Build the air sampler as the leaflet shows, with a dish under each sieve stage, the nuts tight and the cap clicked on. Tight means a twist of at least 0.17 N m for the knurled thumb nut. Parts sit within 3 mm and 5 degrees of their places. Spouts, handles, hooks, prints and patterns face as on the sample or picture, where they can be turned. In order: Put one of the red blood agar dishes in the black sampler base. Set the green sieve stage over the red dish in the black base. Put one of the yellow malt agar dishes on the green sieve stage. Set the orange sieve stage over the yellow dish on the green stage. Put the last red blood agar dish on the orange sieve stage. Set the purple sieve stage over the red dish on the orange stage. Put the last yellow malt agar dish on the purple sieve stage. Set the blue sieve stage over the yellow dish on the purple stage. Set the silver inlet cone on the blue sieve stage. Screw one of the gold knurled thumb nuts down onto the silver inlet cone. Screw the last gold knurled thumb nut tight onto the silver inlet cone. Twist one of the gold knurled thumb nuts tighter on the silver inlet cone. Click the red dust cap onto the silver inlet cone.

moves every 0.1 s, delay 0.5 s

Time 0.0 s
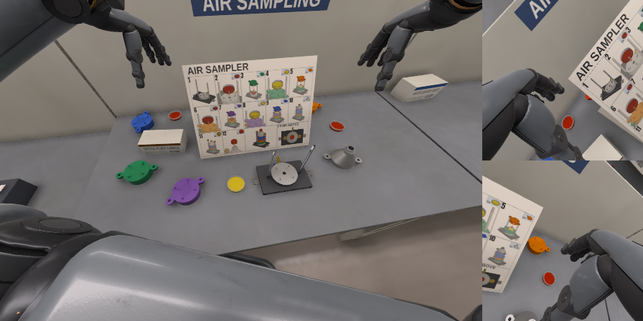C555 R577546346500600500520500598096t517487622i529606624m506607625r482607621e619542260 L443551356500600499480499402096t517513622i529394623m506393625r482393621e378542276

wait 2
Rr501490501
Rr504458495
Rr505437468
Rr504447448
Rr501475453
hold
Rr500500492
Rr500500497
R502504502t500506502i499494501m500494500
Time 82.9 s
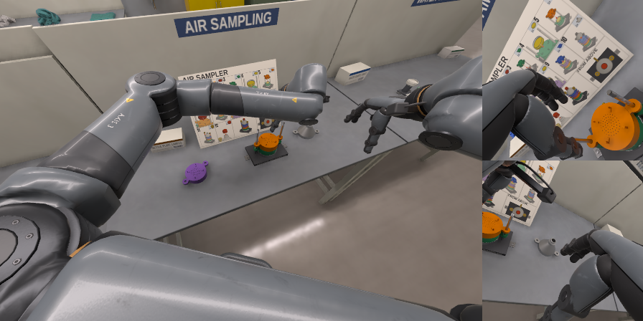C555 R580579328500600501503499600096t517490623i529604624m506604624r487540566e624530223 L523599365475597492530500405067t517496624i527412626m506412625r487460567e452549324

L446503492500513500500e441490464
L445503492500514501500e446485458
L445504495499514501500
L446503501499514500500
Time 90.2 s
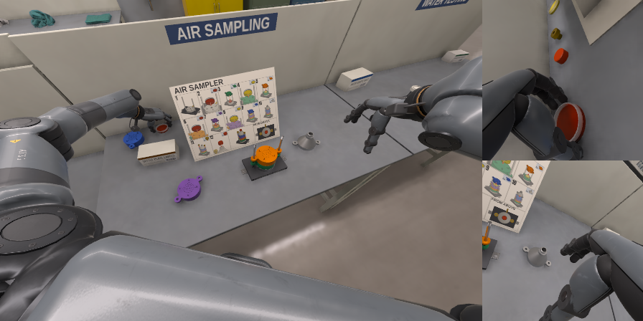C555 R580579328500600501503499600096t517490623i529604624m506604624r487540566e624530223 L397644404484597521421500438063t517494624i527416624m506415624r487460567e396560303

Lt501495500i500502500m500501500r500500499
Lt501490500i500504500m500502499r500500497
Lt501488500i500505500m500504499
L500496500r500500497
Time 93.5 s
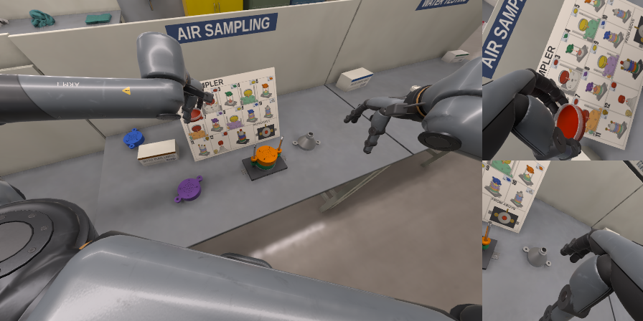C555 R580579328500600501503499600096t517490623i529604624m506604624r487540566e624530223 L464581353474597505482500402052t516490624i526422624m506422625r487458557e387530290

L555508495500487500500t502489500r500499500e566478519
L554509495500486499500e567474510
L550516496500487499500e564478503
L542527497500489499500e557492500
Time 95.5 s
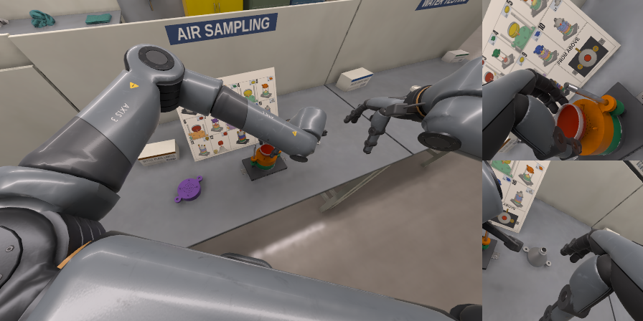C555 R580579328500600501503499600096t517490623i529604624m506604624r487540566e624530223 L525618348476597490536500407052t517490624i526422625m506422625r486457557e460539323

L500505500
L500505500
L500504499
hold
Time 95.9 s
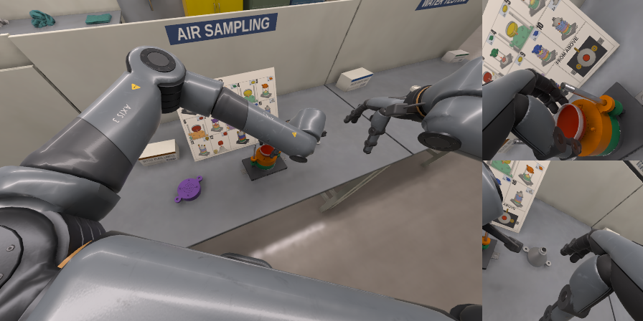C555 R580579328500600501503499600096t517490623i529604624m506604624r487540566e624530223 L525620348476597490536500407052t517490624i526422625m506422625r486457557e460540323

L499500500
hold
L500500500
Rt500498499i500502499m500502500 Lt500492500i500505500m500504499
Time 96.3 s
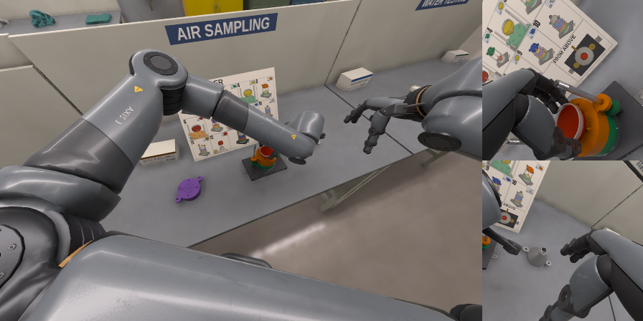C555 R580579328500600501503499600096t517490623i529604624m506604624r487540566e624530223 L525622348476597490536500407052t517490624i526422625m506422625r486457557e460541323

Rt500497499m500503500 Lt500497500i500502500m500501500
Ri500502499 L500499500t500501500i500499500m500499500
Lt500501500i500498500
Lt500502500i500498500m500498500
Lt500502500i500497500m500497500
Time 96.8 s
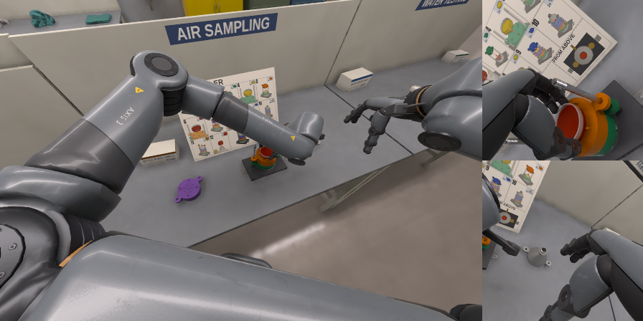C555 R580579328500600501503499600096t517490623i529604624m506604624r487540566e624530223 L525623348476597491536500407052t517490624i526422625m506422625r486457557e460541323

L499498500t500505500i501493500m500493500r500501501
L499492500t500506500i501491500m500490500r500501505
L499484500t500503500r500501505
L496474500500501500500r500501505e491484500
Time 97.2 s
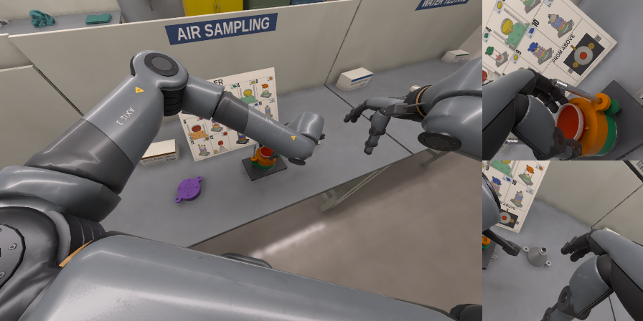C555 R580579328500600501503499600096t516487622i529606623m506607624r487540566e624530223 L525622348476597490536500407055t516492624i527420625m506421625r486457557e461541323

R499500500 L492466500500503499500r500501505e485476499
R492501500500499500500 L482460500501507498500r500501505
R483503501500497500500 L471459501501510497500
R472505503500495500500 L463461502501512496500
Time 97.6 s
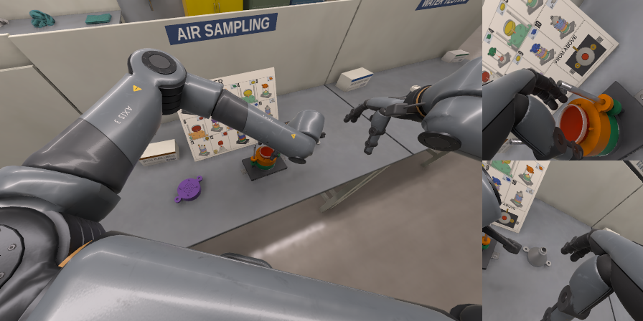C555 R580579328500600501503499600096t516487622i529606623m506607624r487540566e624530223 L525620348476597491536500407068t516497624i527412625m506412625r487458559e460541323

R464507504500493500500 L458465502501514495500
R456509505500491500500 L456467503500515495500
R451510506500490500500 L456467503500515495500e435485471
R449510506500490500500 L456467503500514495500e437488464
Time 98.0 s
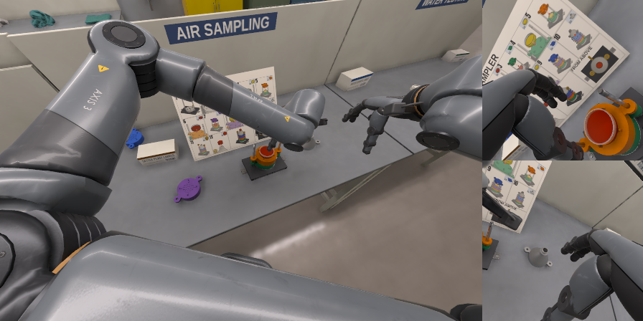C555 R578579329500600501502499600096t516487622i529606623m506607624r487540566e624531224 L519604349477597494529500404070t516497624i527410625m506410625r487460566e452531323

R448510506500490500500 L457467502500514495500e442492458
R448511505500490500500 L456468502499515495500e445496451
R448511505500490500500 L456467503499515495500e453498448
R448510505500490500500 L459468503499514496500
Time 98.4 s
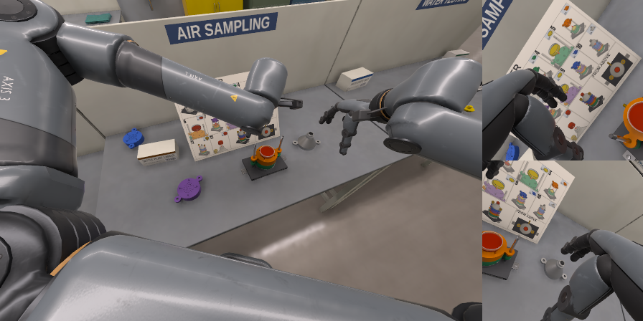C555 R562583330500600501490499600096t516487622i529606623m506607624r487540566e626542235 L502589350484599499508500400070t516497624i527410625m506410625r487460567e425523317

R448510505500490500500 L463471503499512496500
R450513504500490500500 L469476502499510496500
R450515501501490501500e473511530 L474481502499509497500
R451517496501490501500 L481486502499507498500
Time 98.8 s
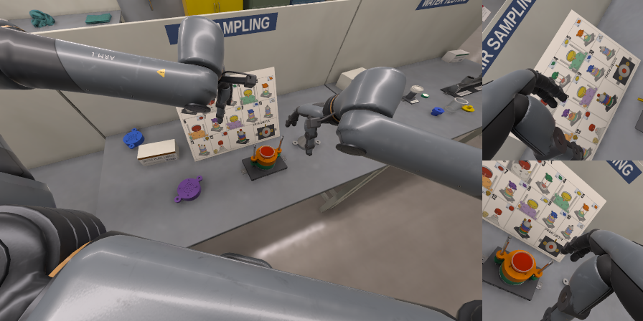C555 R540588333500600500475500597096t516487622i529606623m506607624r487540566e621555255 L483575351492600501485500401070t516497624i527410625m506410625r487460567e399519299

R452520492500490501500 L488490501499504499500
R454523489500490500500 L494494500500502500500
R456524488500490500500
R456524486500490501500
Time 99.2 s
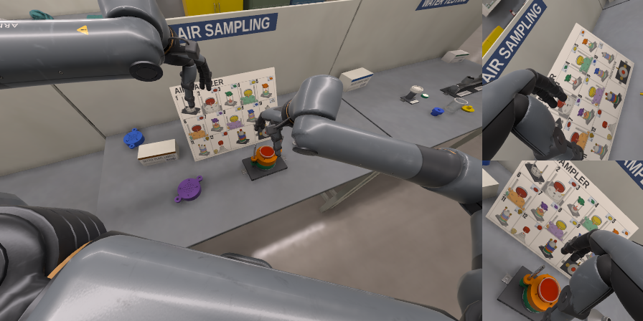C555 R517593335500600500461500592096t516487622i529606623m506607624r487540566e610562273 L468563352499600501468500405070t516497624i527410625m506410625r487460567e385520280

R455525486500490501500
R455525486501490501500
R455524486501490500500e468510511
R456525486500491500500e467508510
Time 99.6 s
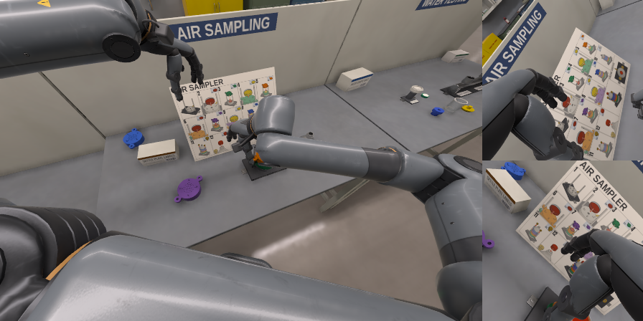C555 R496602332500600500447500585096t516487622i529606623m506607624r487540566e597568283 L463560353500600501462501407070t516497624i527410625m506410625r487460567e382520274

R456524486500491501500 L500500500
R459523487500491501500
R463521488500492501500
R470519490500493501500
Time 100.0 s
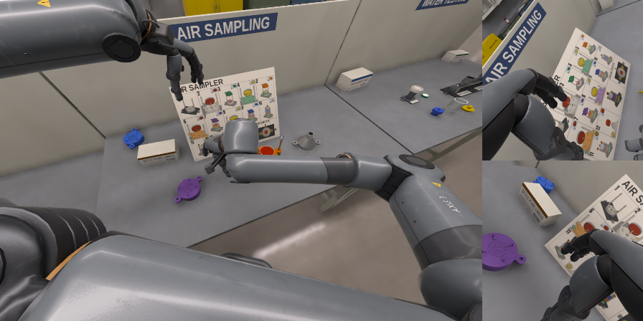C555 R476613326500600500435500576096t516487622i529606623m506607624r487540566e584574289 L464560353500600500463500407070t516497624i527410625m506410625r487460567e382520274

R476516492500495500500
R485514495500497500500
R491511497500498501500
hold
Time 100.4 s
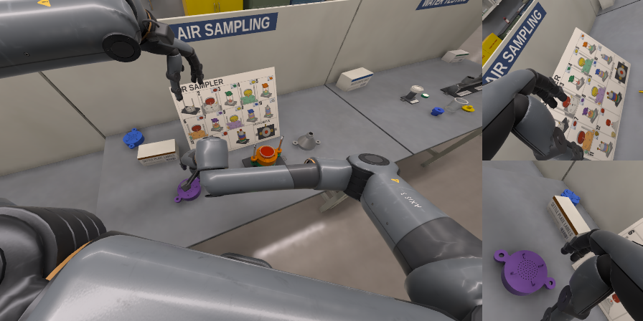C555 R458623320500600500425500566096t516487622i529606623m506607624r487540566e569578293 L464560353500600500463500407070t516497624i527410625m506410625r487460567e383520274

R500501500
hold
R500500500
R500501500
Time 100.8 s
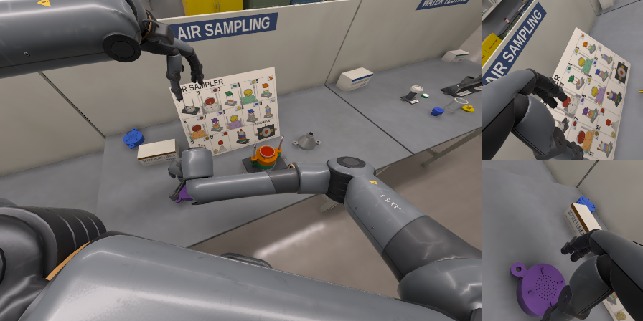C555 R448630317500600500421500561096t516487622i529606623m506607624r487540566e559581293 L464560353500600500463500407070t516497624i527410625m506410625r487460567e383520274

R500506500
R501513500
R501518500
R500520499
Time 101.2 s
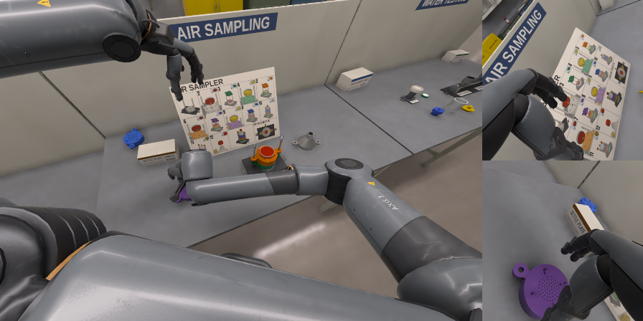C555 R448631317499600500420499561096t516487622i529606623m506607624r487540566e558582292 L464560353500600500463500407070t516497624i527410625m506410625r487460567e382520274

R500518499e498504497
R500513499
R500507500
hold
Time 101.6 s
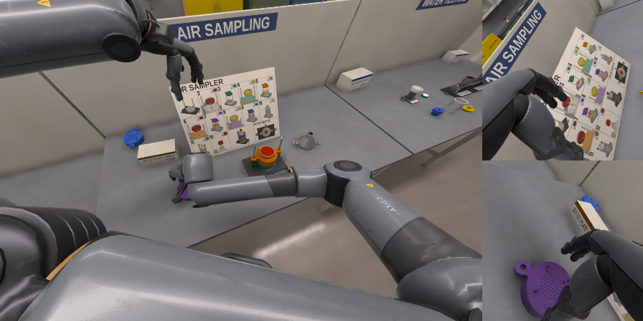C555 R448635317499600500421500561096t516487622i529606623m506607624r487540566e558583292 L464560353500600500463500407070t516497624i527410625m506410625r487460567e382520274

hold
Rt500503501i499492502m500497500
Rt500505501i499490501m500495500
Ri499491501m500495500
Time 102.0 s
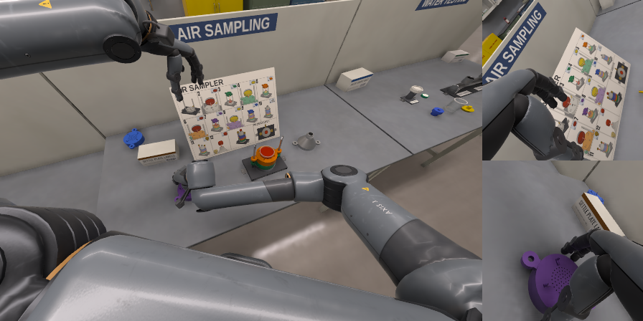C555 R448642317499600500421500561096t516487622i529606623m506607624r487540566e558586290 L464560353500600500463500407070t516497624i527410625m506410625r487460567e383520274

Rt500504501i499495500m500495500
Rt500507500i499494500m500495500
Rm500495500
Rt500506500i499494500m500495500
Rt500499500i500500501m500495500
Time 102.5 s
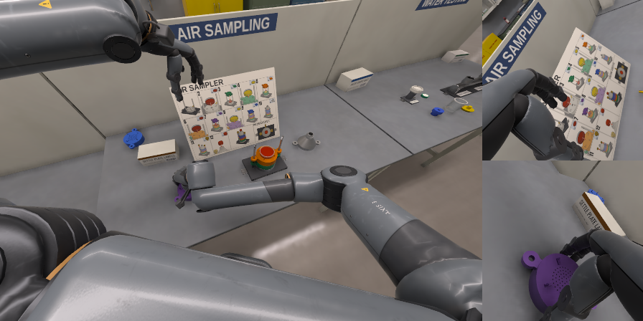C555 R448642317499600500421499561093t517491623i528597625m506603624r487540566e558586290 L464560353500600500463500407070t516497624i527410625m506410625r487460567e382520274

Rt500499501m500495500
Rm500495500
Rt500504501i500501500m500499500
Rt501512501i500497500m500497500r500500499
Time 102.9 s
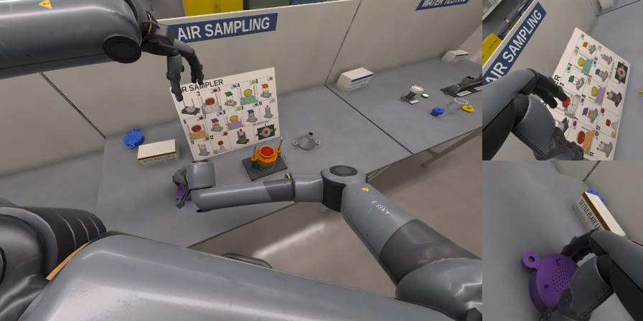C555 R448642317499600500421499561083t517496623i528593624m506597624r487540566e558586290 L464560353500600500463500407070t516497624i527410625m506410625r487460567e382520274

Rt501520501i500494500m500494500r500500497
Rt501523501i499490501m500489500
R500498500t500520501r500500497
R501492500t500520501i499489501m500487500r500500497
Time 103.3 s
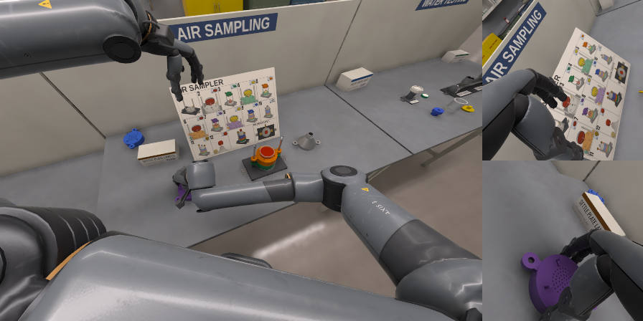C555 R448642317499600500421499561083t516494623i528593625m506593624r487540566e558586290 L464560353500600500463500407070t516497624i527410625m506410625r487460567e382520274

R502483501
R508474503500502500500m500488499r500500497
R515467505500503500500
R523461509500505500500r500501497
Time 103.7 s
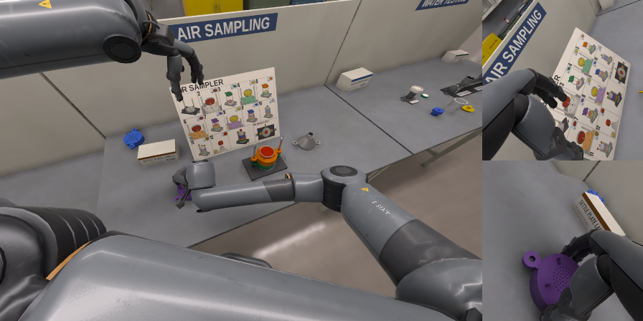C555 R448642317499600500421499561078t517499624i528593625m506594625r487540564e558586290 L464560353500600500463500407070t516497624i527410625m506410625r487460567e382520274

R529458512500506499500
R533459513500507499500e527480505
R533459514500507500500r500501498
R534459514500507500500
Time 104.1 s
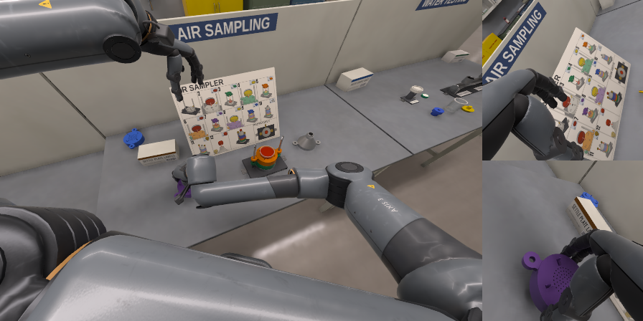C555 R450634318499600500422499562078t516499624i528593625m506594625r487540560e560584291 L464560353500600500463500407070t516497624i527410625m506410625r487460567e383520274

R534459514500507499500
R534460514500507499500
R535461515500507500500
R539467516500508500500
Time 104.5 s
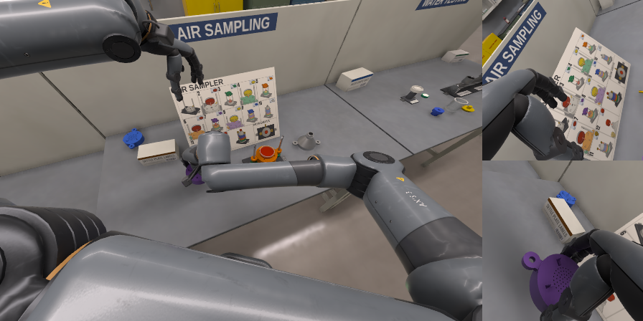C555 R463616323499600500428499569078t516498624i528593625m506593625r487541558e570576293 L464560353500600500463500407070t516497624i527410625m506410625r487460567e382520274

R544475517500509499500e529485489
R547485519500510499500e531489485
R549494520500510500500
R550500521499510500500
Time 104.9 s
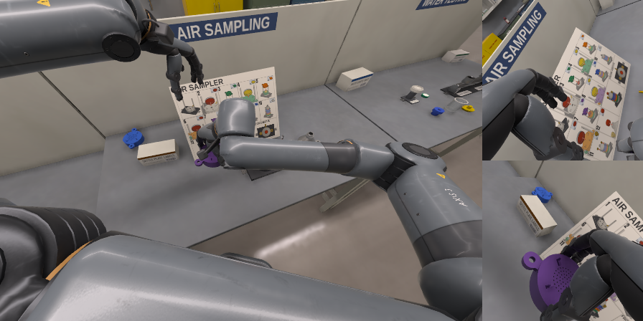C555 R478599329499600501435499576078t516498624i528593625m506593625r487542556e581569292 L464560353500600500463500407070t516497624i527410625m506410625r487460567e382520274

R549503520499510500500
R545508518500509500500
R539512516501508499500
R528518511500506499500
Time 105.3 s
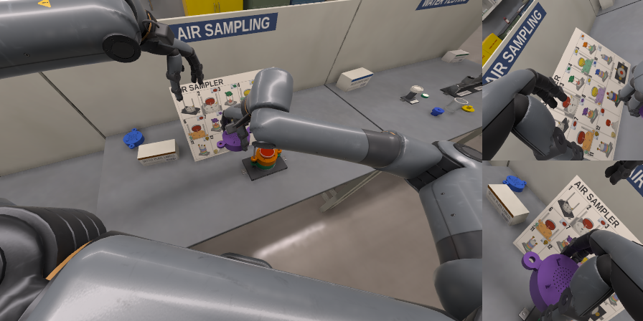C555 R497590337499600501447499584078t516498624i528593625m506593625r487542556e593563287 L464560353500600500463500407070t516497624i527410625m506410625r487460567e382520274

R516522507500504500500
R507521503
R502516500
R500508499
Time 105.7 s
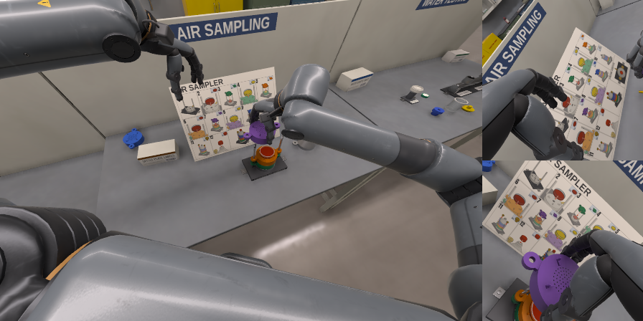C555 R517593345499600500459499591078t516498624i528593625m506593625r487542556e604564278 L464560353500600500463500407070t516497624i527410625m506410625r487460567e382520274

R499501500t502520501r500501500
hold
hold
R500500499
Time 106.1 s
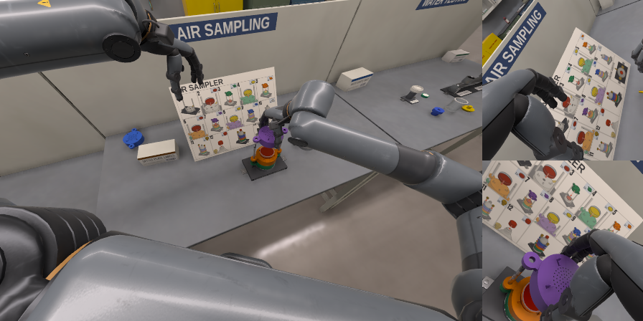C555 R524601348499600500464499593078t516498624i528593625m506593625r487542556e607567273 L464560353500600500463500407070t516497624i527410625m506410625r487460567e382520274

R499502499500502500500
R499504499500503500500
R499504499e500500500
R500505499e500499500
R500505500
